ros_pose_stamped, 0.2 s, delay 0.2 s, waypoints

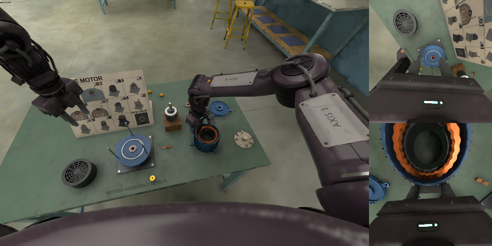R 542 -78 839, 0 0 -100, -64 77 0, 52. L 442 348 1081, 0 0 -100, 94 -34 0, 45. Base. Camera 129 -1 1481, 57 -2 -82, -3 -100 0
right_pose: {position: {x: 0.5417, y: -0.0775, z: 0.8388}, orientation: {x: 0.339, y: -0.941, z: 0.002, w: 0.001}}
right_gripper: {position: 0.0521}
left_pose: {position: {x: 0.4418, y: 0.3480, z: 1.0814}, orientation: {x: 0.818, y: 0.576, z: -0.001, w: 0.001}}
left_gripper: {position: 0.0449}
base: {forward: 0.0000, left: 0.0000, turn_left: 0.000}

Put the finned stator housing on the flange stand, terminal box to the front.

right_pose: {position: {x: 0.5204, y: -0.0546, z: 0.8398}, orientation: {x: 0.479, y: -0.878, z: 0.002, w: 0.003}}
right_gripper: {position: 0.0417}
left_pose: {position: {x: 0.4416, y: 0.3479, z: 1.0813}, orientation: {x: 0.814, y: 0.581, z: -0.002, w: 0.001}}
base: {forward: 0.0003, left: 0.0000, turn_left: 0.000}
